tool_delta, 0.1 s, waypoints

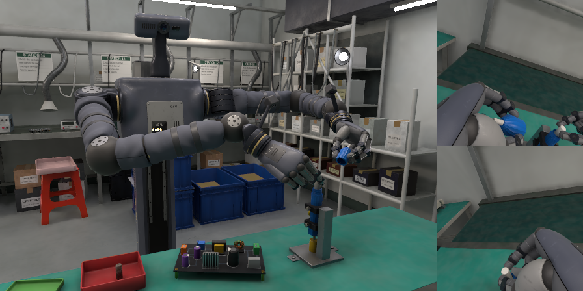R 222 198 673, 73 64 24, 31 0 -95, 3, tips 15 34 124, 16 57 125, 6 45 63, -10 43 55, -22 42 51. L 322 163 770, -56 58 -59, -73 0 69, 21, tips 16 -28 125, 24 -64 125, 6 -64 125, -10 -43 56, -22 -42 51. Base. Camera 381, 0 18 98, 100 0 0

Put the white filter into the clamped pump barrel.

R495500503500500500497t501514496i502488496m500500500r500500500l501499500 L500500501500499499485t501487497i498509497m500505498r500500500l501501500 B500500500
